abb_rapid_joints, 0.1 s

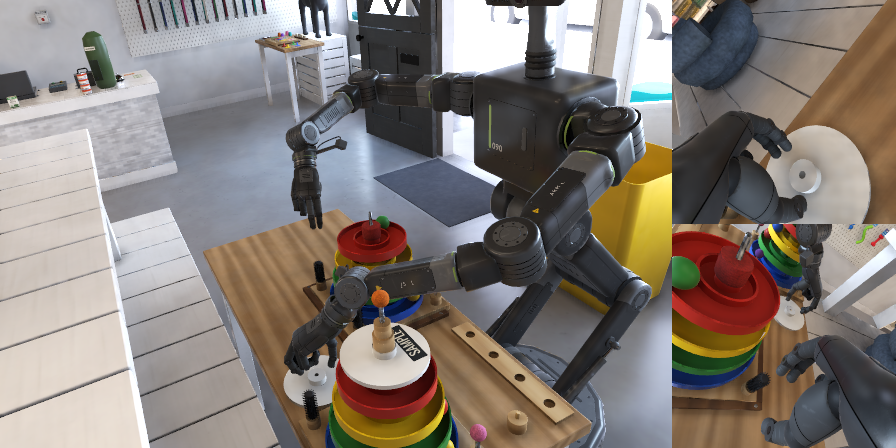R joints 91 64 -98 95 115 -52 -47, 480 -274 203, 0 0 -100, 40 92 0, 49, tips 15 15 124, 23 79 125, 6 79 125, -10 41 66, -21 39 60. L joints 70 16 -87 53 57 -41 28, 653 76 55, -1 1 -100, -94 34 1, 51, tips 15 -13 124, 24 -79 125, 6 -80 125, -10 -40 66, -22 -39 60. Torso joints 295. Base. Camera 890 879 845, -33 -81 -48, -90 42 -10
T_ROB_R: MoveAbsJ [91.0,64.1,-98.3,94.6,115.0,-52.1,-46.8], vmax, fine, tool0;
T_ROB_R: g_MoveTo 49.4;
T_ROB_R: Set_thumb [15.1,14.6,124.4];
T_ROB_R: Set_index [23.4,78.7,125.5];
T_ROB_R: Set_middle [6.0,79.2,125.3];
T_ROB_R: Set_ring [-9.9,40.7,66.0];
T_ROB_R: Set_little [-21.0,38.7,59.5];
T_ROB_L: MoveAbsJ [70.2,15.6,-86.9,52.8,57.3,-41.3,28.3], vmax, fine, tool0;
T_ROB_L: g_MoveTo 51.2;
T_ROB_L: Set_thumb [14.8,-13.4,124.4];
T_ROB_L: Set_index [23.9,-79.4,125.3];
T_ROB_L: Set_middle [6.0,-79.6,125.3];
T_ROB_L: Set_ring [-9.9,-40.1,65.9];
T_ROB_L: Set_little [-21.5,-38.7,59.6];
Set_torso [295.3];
Set_base [0.0,0.0,0.0];

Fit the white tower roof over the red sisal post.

T_ROB_R: Set_thumb [15.2,14.6,124.3];
T_ROB_R: Set_index [23.4,78.2,125.4];
T_ROB_R: Set_middle [6.0,79.6,125.2];
T_ROB_R: Set_ring [-10.1,40.4,66.2];
T_ROB_R: Set_little [-21.4,38.7,59.7];
T_ROB_L: MoveAbsJ [69.6,15.3,-86.9,52.3,56.2,-40.5,29.3], vmax, fine, tool0;
T_ROB_L: g_MoveTo 51.0;
T_ROB_L: Set_thumb [14.9,-13.9,124.4];
T_ROB_L: Set_index [23.8,-79.5,125.3];
T_ROB_L: Set_middle [6.0,-79.4,125.3];
T_ROB_L: Set_little [-21.3,-38.6,59.6];
Set_base [-0.1,0.1,0.0];
